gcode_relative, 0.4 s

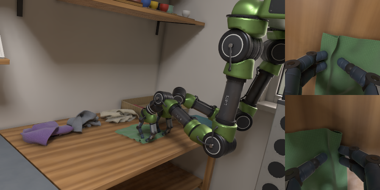R 486 39 16, -1 0 -100, -100 -5 1, 19, tips 0 -18 144, 12 18 145, -12 19 145. L 479 187 16, -1 0 -100, 99 12 -1, 17, tips 0 17 144, 12 -17 145, -12 -17 145. Base. Camera -283 1156 533, 63 -74 -23, -74 -66 13

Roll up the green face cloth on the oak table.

T1 G91 G1 X0.2 Y0.9 Z0.7 A0.0 B0.0 C0.0 S6.0
T1 M100 (thumb) 0.0 5.6 -2.0
T1 M100 (index) 0.0 -5.6 -0.8
T1 M100 (middle) 0.0 -4.8 -1.2
T2 G91 G1 X0.0 Y0.0 Z0.0 A0.0 B0.0 C0.0 S6.5
T2 M100 (thumb) 0.0 -9.9 -2.7
T2 M100 (index) 0.0 6.7 -1.8
T2 M100 (middle) 0.0 6.7 -1.8
